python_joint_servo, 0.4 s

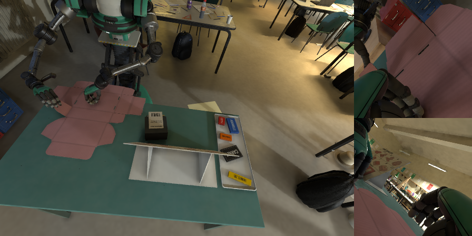R joints 55 36 -55 56 -24 42 71, 670 -150 844, 47 58 -67, 34 58 74, 47, tips 14 16 125, 21 78 125, 4 78 125, -13 78 122, -28 80 109. L joints 65 23 -66 73 82 -59 -56, 564 -2 797, 17 0 -99, 0 100 -1, 0, tips 13 -40 123, 21 -48 124, 4 -49 125, -12 -51 122, -28 -53 109. Torso joints 232. Base. Camera 1220 447 1557, -62 6 -78, -6 99 13
right.servo_j([0.959, 0.636, -0.961, 0.975, -0.412, 0.733, 1.242])
right.gripper.move(0.047)
right.move_thumb(0.014, 0.016, 0.125)
right.move_index(0.021, 0.078, 0.125)
right.move_middle(0.004, 0.078, 0.125)
right.move_ring(-0.013, 0.078, 0.122)
right.move_little(-0.028, 0.080, 0.109)
left.servo_j([1.137, 0.402, -1.150, 1.273, 1.438, -1.025, -0.982])
left.gripper.move(0.000)
left.move_thumb(0.013, -0.040, 0.123)
left.move_index(0.021, -0.048, 0.124)
left.move_middle(0.004, -0.049, 0.125)
left.move_ring(-0.012, -0.051, 0.122)
left.move_little(-0.028, -0.053, 0.109)
torso.move(0.232)
base.move(0.000, 0.000, 0.000)

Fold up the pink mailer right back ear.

right.servo_j([1.265, 0.668, -1.369, 1.146, -0.674, 0.478, 1.730])
right.gripper.move(0.046)
right.move_thumb(0.015, 0.018, 0.124)
right.move_little(-0.027, 0.079, 0.109)
left.servo_j([1.130, 0.398, -1.157, 1.261, 1.432, -1.018, -0.987])
left.move_thumb(0.014, -0.044, 0.122)
left.move_index(0.022, -0.052, 0.126)
left.move_middle(0.004, -0.049, 0.124)
left.move_ring(-0.012, -0.050, 0.122)
